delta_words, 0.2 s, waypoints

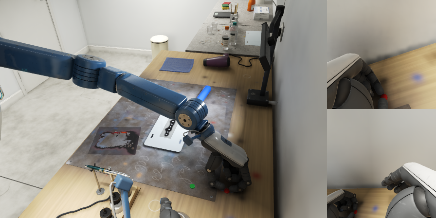R 50 522 312, 23 61 76, 93 9 -35, 136, tips 21 -15 175, 30 148 177, 6 149 178, -18 150 173, -40 147 146. L 167 691 496, -5 94 -33, -97 3 23, 1, tips 25 -49 155, 26 -81 158, 9 -62 105, -14 -57 94, -30 -55 85. Camera 687, -3 58 81, 100 6 0

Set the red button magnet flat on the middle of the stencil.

R right 0 tipaway 0 L down 1 tipaway 0 close 1t500499499i500501499m500500497r500500497l501499497
